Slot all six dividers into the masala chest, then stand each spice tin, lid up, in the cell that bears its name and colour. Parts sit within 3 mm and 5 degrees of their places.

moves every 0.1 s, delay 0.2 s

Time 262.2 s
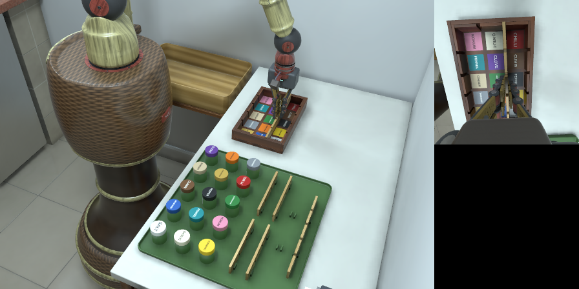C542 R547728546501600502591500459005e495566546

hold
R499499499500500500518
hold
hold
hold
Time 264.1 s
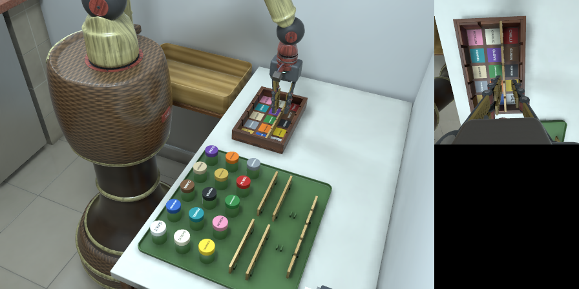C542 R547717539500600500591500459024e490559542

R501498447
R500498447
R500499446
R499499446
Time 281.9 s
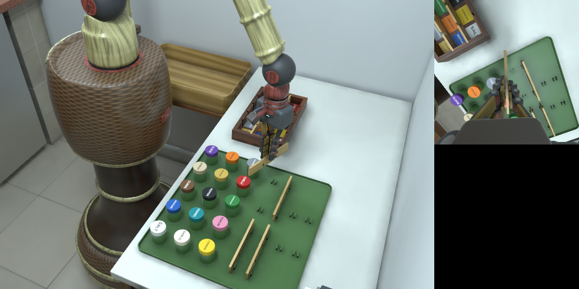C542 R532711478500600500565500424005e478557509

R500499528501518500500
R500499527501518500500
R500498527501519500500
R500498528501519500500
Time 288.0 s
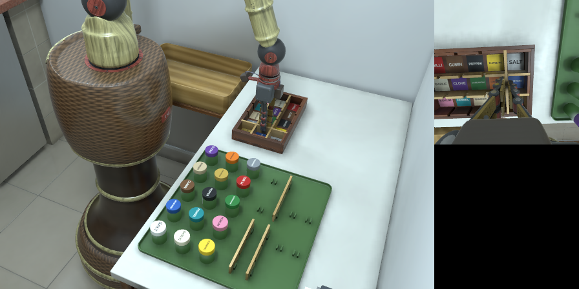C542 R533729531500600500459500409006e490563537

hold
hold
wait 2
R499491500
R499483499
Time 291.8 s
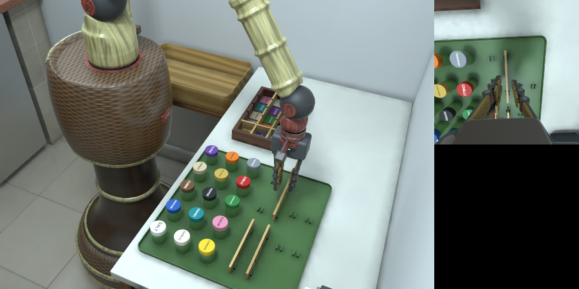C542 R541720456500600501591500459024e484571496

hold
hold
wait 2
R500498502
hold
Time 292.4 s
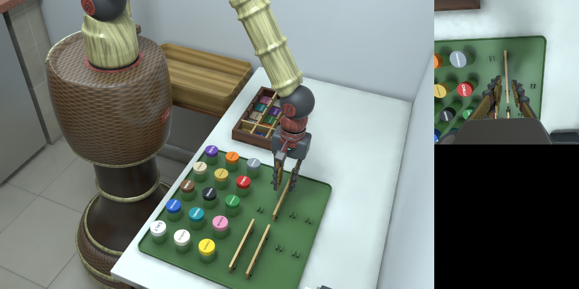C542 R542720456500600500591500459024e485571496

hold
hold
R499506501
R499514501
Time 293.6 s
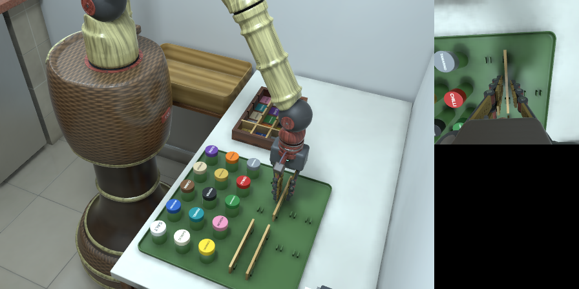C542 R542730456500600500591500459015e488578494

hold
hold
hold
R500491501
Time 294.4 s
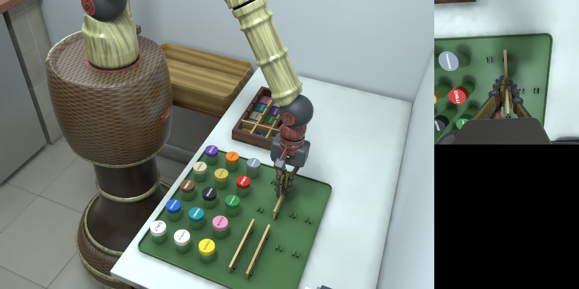C542 R542726456500600500591500459005e487576495

R499471520501514501500
R500483527500517501500
R500491532500518500500
R498496535501518500500
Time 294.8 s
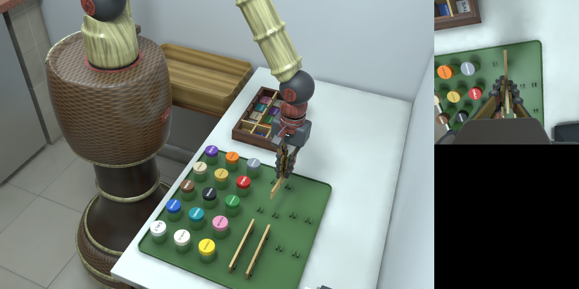C542 R541712462500600500585500447005e483565500

R498497535501518500500
R498498535501519500500
R499498534500519500500
R499499534500518500500
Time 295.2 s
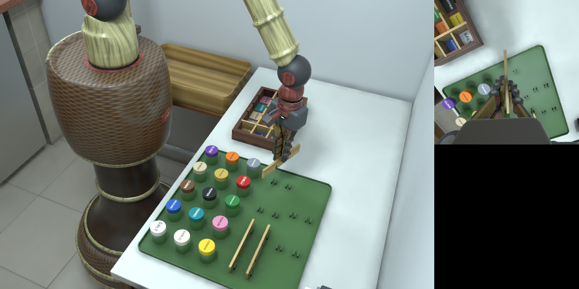C542 R541711477500600500567500426005e482560508

R498499534501518500500
R498499535501518500500
R499498534501518499500
R498498534501518500500
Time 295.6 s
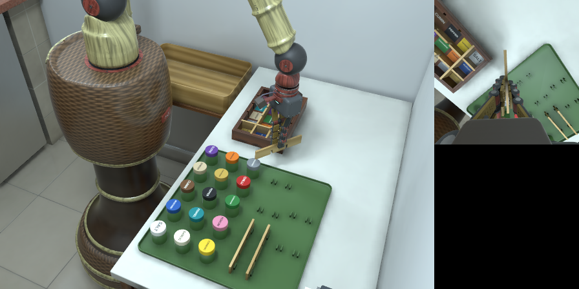C542 R540711492500600500544500410005e483558516

R498498534501519500500
R498498534501519500500
R498499534501518500500
R498499534501518500500
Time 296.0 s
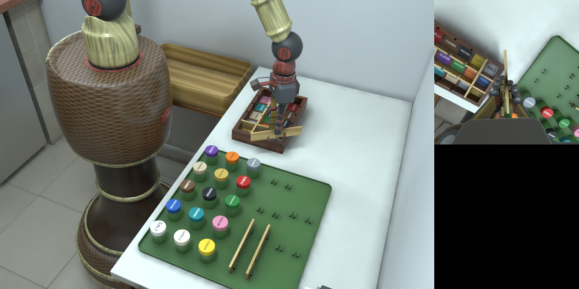C542 R540711507500600500517500401005e483555524

R499498534500518500500
R499498533500518499500
R498499533501518499500
R497500534501519500500
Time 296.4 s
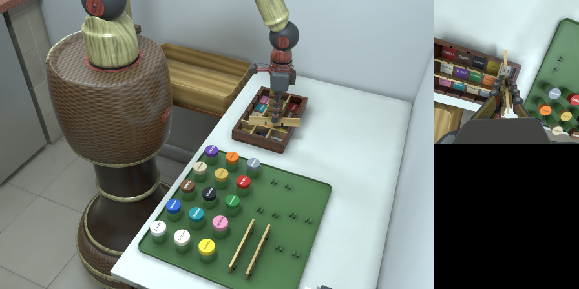C542 R540711522500600499490499401005e483554533

R498501533501518500500
R498506531501513500500
R499512527501508500500
R499513517501504500500
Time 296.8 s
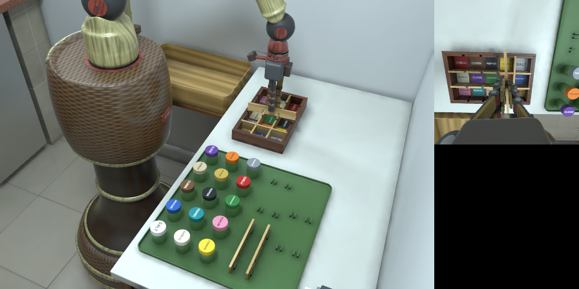C542 R539712537500600499464499407005e483553541

R499510506
R498505500
hold
hold
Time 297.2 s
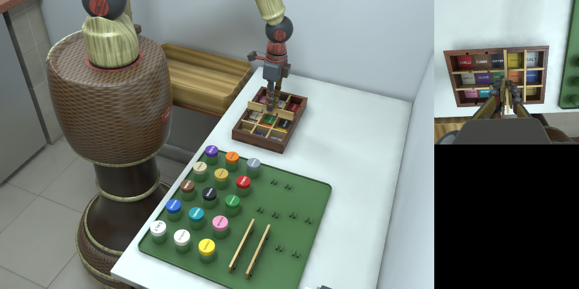C542 R539718543499600500459500409005e487557545

hold
hold
hold
hold
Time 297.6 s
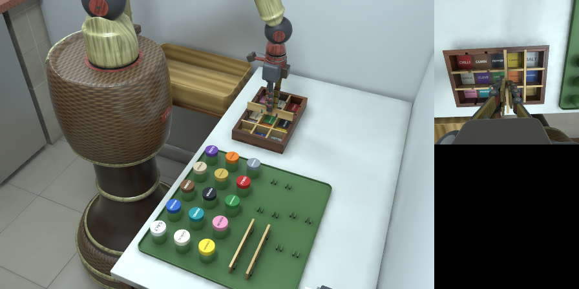C542 R538718543500600500459500409005e487557545

R499499498
hold
hold
R499498500
hold
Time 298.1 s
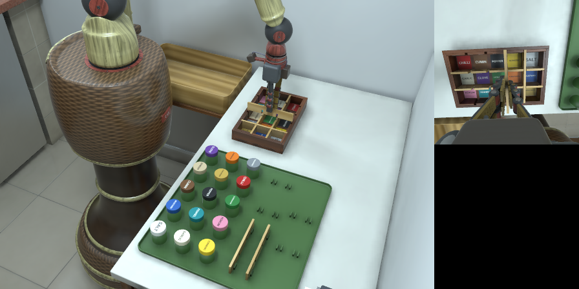C542 R539718543500600500459500409005e487557545

R499500499
R498503499
R498505499
R498504499
R499502500
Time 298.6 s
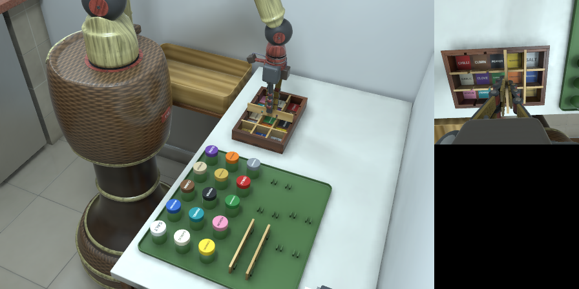C542 R538720543500600500459500409005e487558545

R500501501
hold
R500499502
R499499501
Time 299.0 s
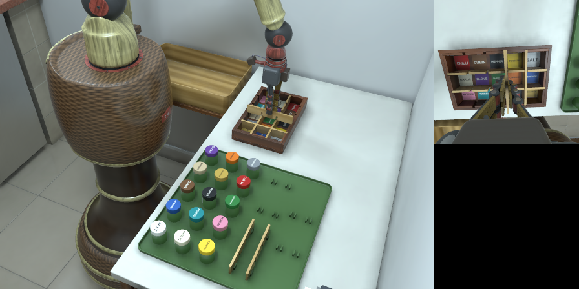C542 R539721543499600500459500409005e488559545

R499500500501500500500
R498500499
hold
R499498499
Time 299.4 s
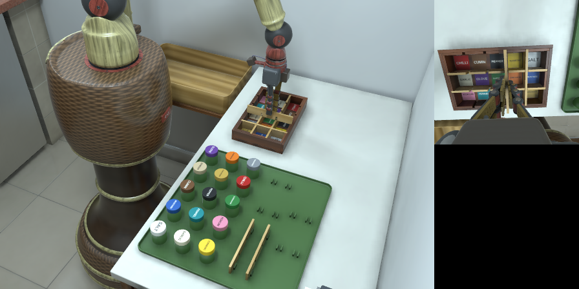C542 R539722543499600501459500409005e489560545

hold
hold
R499504499
R499509499
R499511499
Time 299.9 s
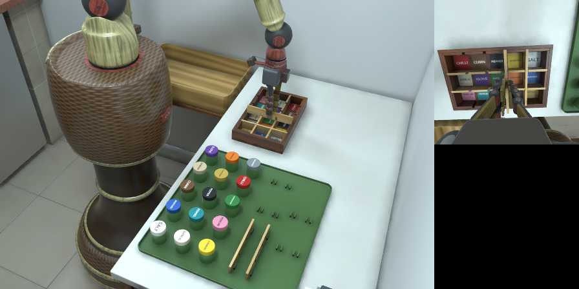C542 R539722543499600501459500409005e489560545

R499510499
R499508500
R499505500
hold
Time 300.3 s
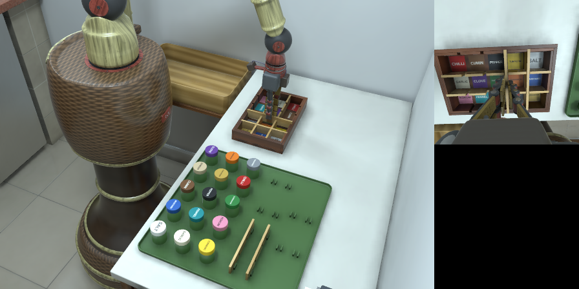C542 R539727543499600501459500409005e492563544

hold
hold
hold
R499499499500500500518
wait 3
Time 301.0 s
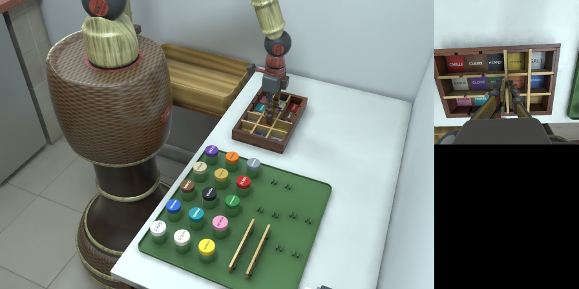C542 R539728543499600501459500409005e492565544

hold
hold
hold
R498498500
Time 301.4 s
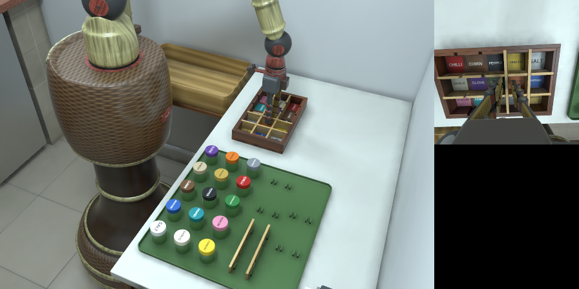C542 R539729543499600501459500409024e492565544

hold
hold
hold
R499491500
R499482499499499499500
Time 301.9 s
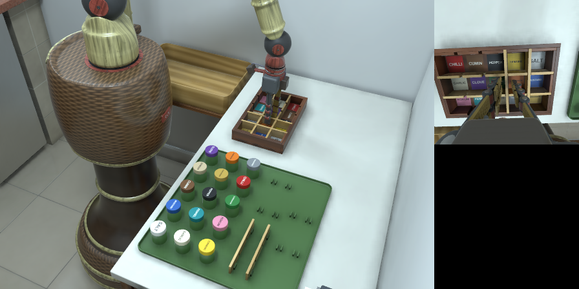C542 R539728543499600501459500409024e492565544

R498473493499497499500
R495470485500493500500
R492478469500488500500
R489490455500484500500
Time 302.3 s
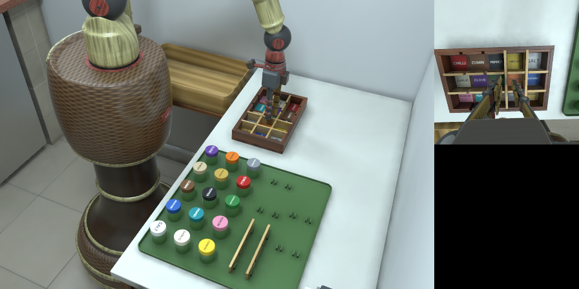C542 R538722542500600500461500408024e489560544

R487497449500482501500
R487498448500482501500
R487498449499482500500
R487498449499482500500
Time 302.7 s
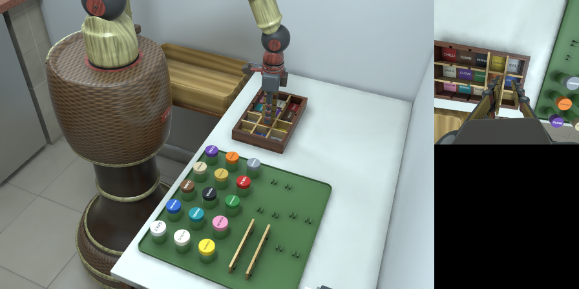C542 R535717525500600501482501402024e484556534

R486498449499481500500
R487499448499481500500
R487499448499482500500
R487499449499482500500
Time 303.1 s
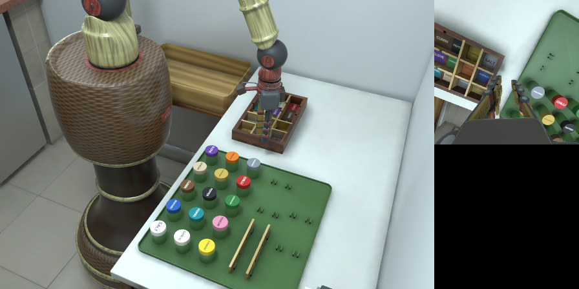C542 R530716503500600501510501401024e480556521

R487499449499482500500
R487499449498482500500
R487499449498481500500
R488498449499481500500
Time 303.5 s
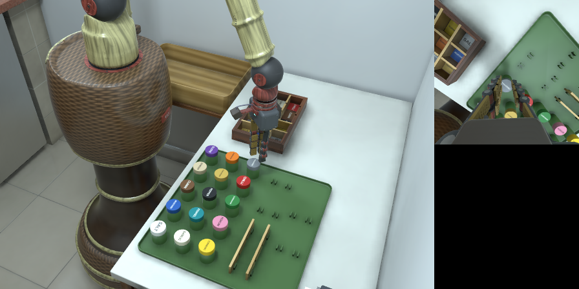C542 R525717480500600501537501407024e477558508

R488498449499482500500
R487498449499482500500
R487499449499482500500
R488499450499482500500
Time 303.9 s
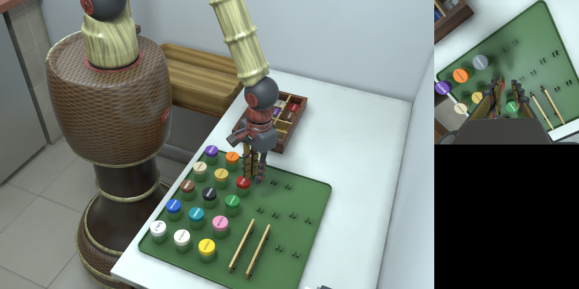C542 R520717458500600501561501421024e473561496

R488498450498482500500
R488498450498482500500
R488500453499483501500
R489502457499485500500
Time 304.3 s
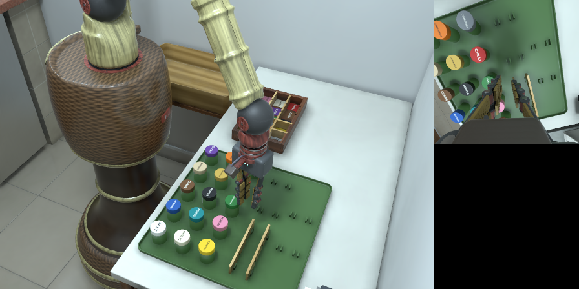C542 R515717435500600501581500441024e469566484

R492505469499491500500
R495507482
R498505493
hold
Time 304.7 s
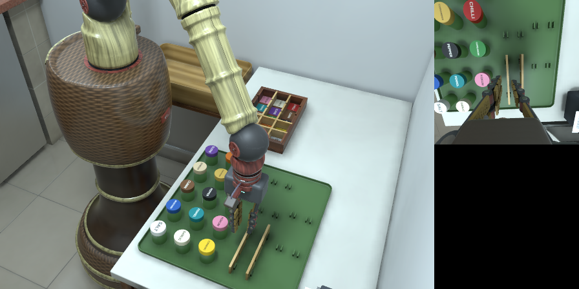C542 R511718417500600502591501459024e466573475

hold
R500498502499500500500
hold
hold
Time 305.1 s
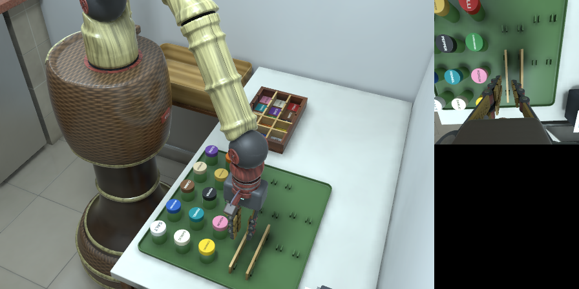C542 R511720415500600501591500459024e466575473

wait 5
R499497502
R499497503
hold
hold
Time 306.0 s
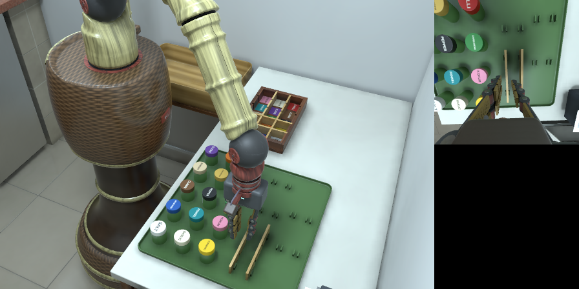C542 R511720415500600500591500459024e467575474

R500498501
R500500501
R500506501
R500513501
R500517502
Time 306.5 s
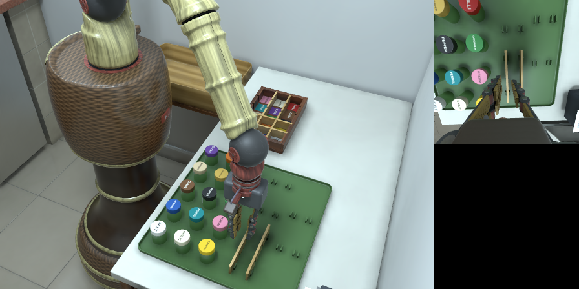C542 R511720415500600500591500459024e467575474

R500518502500499500476
R500513501
R499509501
hold
